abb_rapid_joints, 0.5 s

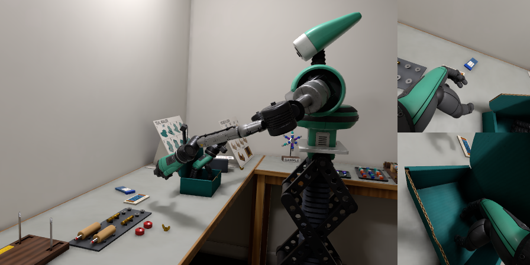R joints 53 19 -80 80 36 -57 35, 479 20 821, -11 -11 -99, 85 51 -15, 42, tips 15 18 124, 24 74 125, 7 75 125, -10 40 66, -21 39 60. L joints 54 63 -76 83 100 -21 44, 567 266 926, 13 -76 -63, -91 -34 22, 46, tips 15 -16 125, 23 -77 126, 6 -77 126, -10 -41 66, -21 -39 60. Torso joints 354. Base. Camera 128 1681 1292, 22 -97 -14, -97 -23 5
T_ROB_R: MoveAbsJ [52.6,19.3,-79.7,79.9,36.3,-57.3,35.1], vmax, fine, tool0;
T_ROB_R: g_MoveTo 41.6;
T_ROB_R: Set_thumb [14.8,18.1,123.9];
T_ROB_R: Set_index [23.5,74.2,124.7];
T_ROB_R: Set_middle [6.8,75.2,125.3];
T_ROB_R: Set_ring [-9.9,40.0,66.1];
T_ROB_R: Set_little [-21.3,39.0,60.0];
T_ROB_L: MoveAbsJ [54.4,62.7,-76.1,82.6,100.4,-20.6,44.2], vmax, fine, tool0;
T_ROB_L: g_MoveTo 46.0;
T_ROB_L: Set_thumb [15.2,-16.3,124.8];
T_ROB_L: Set_index [23.3,-77.2,125.7];
T_ROB_L: Set_middle [6.1,-77.4,125.5];
T_ROB_L: Set_ring [-9.8,-40.6,65.7];
T_ROB_L: Set_little [-21.4,-39.0,59.8];
Set_torso [354.1];
Set_base [0.0,0.0,0.0];

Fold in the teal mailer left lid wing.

T_ROB_R: MoveAbsJ [53.8,14.8,-80.2,72.3,41.8,-61.2,30.5], vmax, fine, tool0;
T_ROB_R: g_MoveTo 52.6;
T_ROB_R: Set_thumb [14.8,18.2,123.9];
T_ROB_R: Set_index [27.5,97.2,125.8];
T_ROB_R: Set_little [-21.1,39.0,60.1];
T_ROB_L: MoveAbsJ [60.9,54.5,-81.8,82.1,58.6,-26.4,97.2], vmax, fine, tool0;
T_ROB_L: g_MoveTo 46.3;
T_ROB_L: Set_thumb [15.3,-16.1,124.8];
T_ROB_L: Set_index [23.3,-77.4,125.7];
T_ROB_L: Set_ring [-9.8,-40.6,65.8];
T_ROB_L: Set_little [-21.2,-39.0,59.8];
Set_base [0.0,-0.1,0.0];
